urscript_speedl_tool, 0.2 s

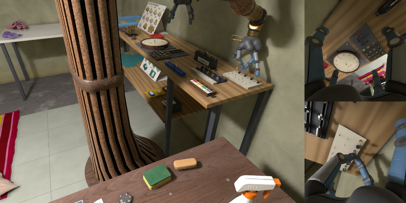R 559 474 1117, 0 100 0, 99 0 13, 0, tips 0 -8 179, 136 0 165, 0 10 179, -137 0 165. L 220 302 1588, 0 100 0, 50 0 -87, 195, tips 0 110 179, 110 0 179, 0 -110 179, -110 0 179. Base. Camera 1447, 0 55 84, 100 0 0

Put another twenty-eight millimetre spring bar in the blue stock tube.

speedl(in_tool([0.000, -0.001, 0.028, 0.00, 0.00, 0.00]), a=5) # right
rq_move(255) # right
set_thumb([0.000, -0.005, 0.005]) # right
set_index([0.000, 0.000, 0.000]) # right
set_middle([0.000, 0.008, 0.006]) # right
set_ring([0.000, 0.000, 0.000]) # right
speedl(in_tool([0.000, 0.000, 0.000, 0.00, 0.00, 0.00]), a=5) # left
rq_move(0) # left
set_thumb([0.000, 0.000, 0.000]) # left
set_index([0.000, 0.000, 0.000]) # left
set_middle([0.000, 0.000, 0.000]) # left
set_ring([0.000, 0.000, 0.000]) # left
set_base([0.000, 0.000, 0.00])
